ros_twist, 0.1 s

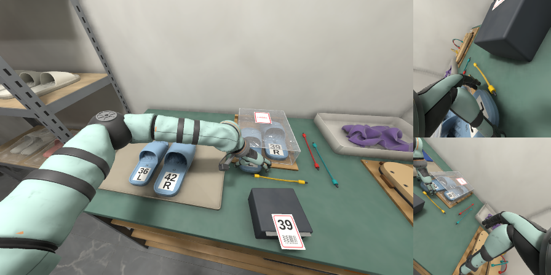R 333 -397 1136, 0 0 -100, 100 0 0, 81, tips 13 -10 103, 18 89 104, 3 90 105. L 521 -69 866, 23 -1 -97, -1 100 -1, 81, tips 13 16 100, 18 -95 101, 3 -95 102. Base. Head 11 30. Camera 193 16 1301, 72 17 -67, 19 -98 -4

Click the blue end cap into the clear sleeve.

right_twist: {linear: {x: 0.000, y: 0.000, z: 0.000}, angular: {x: 0.00, y: 0.00, z: 0.00}}
right_gripper: {position: 0.081}
right_thumb: {thumb_x: 0.000, thumb_y: 0.000, thumb_z: 0.000}
right_index: {index_x: 0.000, index_y: 0.000, index_z: 0.000}
right_middle: {middle_x: 0.000, middle_y: 0.000, middle_z: 0.000}
left_twist: {linear: {x: -0.082, y: 0.056, z: 0.006}, angular: {x: 0.03, y: 0.39, z: -0.03}}
left_gripper: {position: 0.081}
left_thumb: {thumb_x: 0.000, thumb_y: 0.000, thumb_z: 0.000}
left_index: {index_x: 0.000, index_y: 0.000, index_z: 0.000}
left_middle: {middle_x: 0.000, middle_y: 0.000, middle_z: 0.000}
cmd_vel: {linear: {x: 0.000, y: 0.000}, angular: {z: 0.00}}
head: {pan: 0.00, tilt: 0.00}
